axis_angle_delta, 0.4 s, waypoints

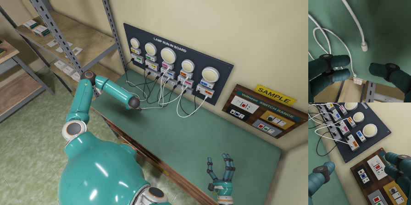R 380 -367 259, 80 60 7, 27 -46 85, 79, tips 0 -48 146, 12 47 147, -12 48 147. L 437 308 60, 18 58 -80, -98 1 -21, 26, tips 0 22 130, 12 -21 130, -12 -21 131. Base. Camera 93 -286 1024, 40 39 -83, 61 -79 -7

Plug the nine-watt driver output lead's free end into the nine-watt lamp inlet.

right position: 0.0 0.0 0.0; gripper: 8.0; thumb: 0.0 0.0 0.0; index: 0.0 0.0 0.0; middle: 0.0 0.0 0.0
left position: 0.5 2.0 -2.3; rotation: -0.66 0.25 -0.71 11.8; gripper: 2.6; thumb: 0.0 -0.1 -0.1; index: 0.0 0.0 0.0; middle: 0.0 0.1 0.0
base: 0.0 0.0 0.0
